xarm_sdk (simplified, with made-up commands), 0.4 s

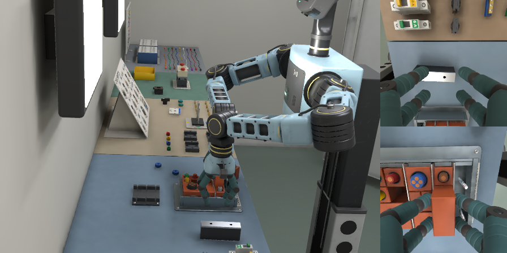R 334 -4 975, -1 1 -100, -100 1 1, 22, tips 19 -19 130, 19 19 130, -19 20 130, -19 -19 130. L 380 296 1050, 0 1 -100, 100 -1 0, 38, tips 19 27 131, 19 -27 132, -19 -27 131, -19 26 131. Base. Camera 567 1490 1722, -8 -93 -36, -100 6 6
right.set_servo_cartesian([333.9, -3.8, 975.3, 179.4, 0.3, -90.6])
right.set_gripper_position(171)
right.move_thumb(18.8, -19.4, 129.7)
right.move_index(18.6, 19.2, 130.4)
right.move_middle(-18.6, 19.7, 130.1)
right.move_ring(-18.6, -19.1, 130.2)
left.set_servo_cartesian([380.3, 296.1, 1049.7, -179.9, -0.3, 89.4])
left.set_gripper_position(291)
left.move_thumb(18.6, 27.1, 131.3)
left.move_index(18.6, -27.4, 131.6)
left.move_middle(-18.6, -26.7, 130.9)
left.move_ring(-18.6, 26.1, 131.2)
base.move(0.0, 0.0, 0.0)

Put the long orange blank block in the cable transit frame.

right.set_servo_cartesian([334.0, -3.9, 963.3, 179.5, 0.3, -90.6])
right.set_gripper_position(57)
right.move_thumb(18.7, 2.7, 119.4)
right.move_index(18.6, -14.9, 111.0)
right.move_middle(-18.6, -13.4, 111.8)
right.move_ring(-18.6, 14.2, 111.7)
left.set_gripper_position(288)
left.move_thumb(18.6, 27.0, 131.3)
left.move_index(18.6, -27.0, 131.6)
left.move_middle(-18.6, -26.6, 131.0)
left.move_ring(-18.6, 25.7, 130.7)
base.move(0.1, 0.0, 0.0)
